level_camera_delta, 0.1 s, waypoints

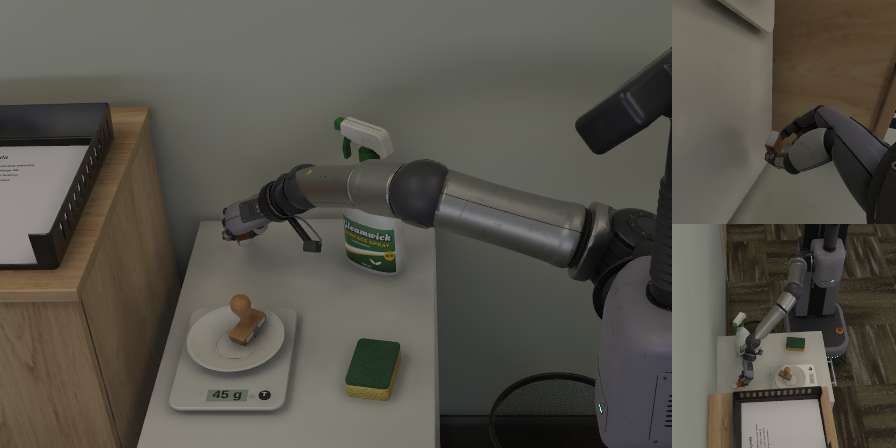R -236 1102 1482, -17 78 60, -97 -4 -23, 10, tips 13 23 104, 13 54 105, 5 37 56, -8 34 50. Camera 1158, -4 59 80, 100 7 0

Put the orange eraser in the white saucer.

R502477439502498503490t500506498i500493498m500501498r500501498
